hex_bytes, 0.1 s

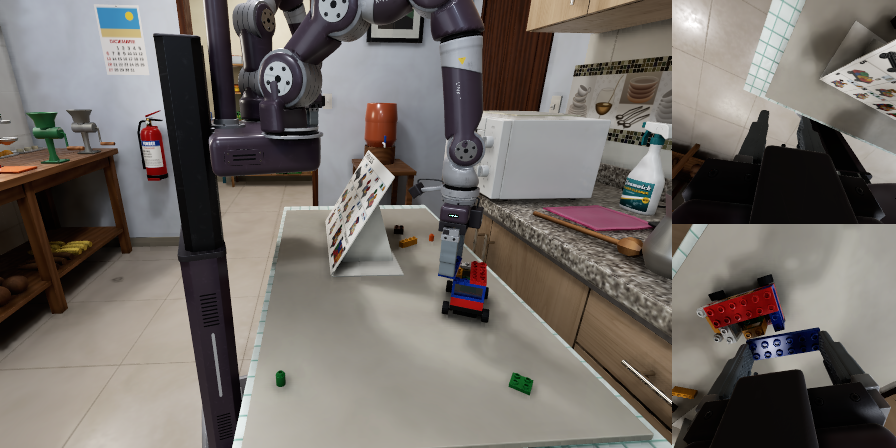R 237 316 658, 0 100 -1, -45 -1 -89, 89. L -87 123 1362, 0 100 0, 33 0 -94, 40. Base. Camera 1262, 0 34 94, 100 -1 0

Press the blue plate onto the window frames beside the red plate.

83876381A7FE7FE7B728E800800800800800800937800800800
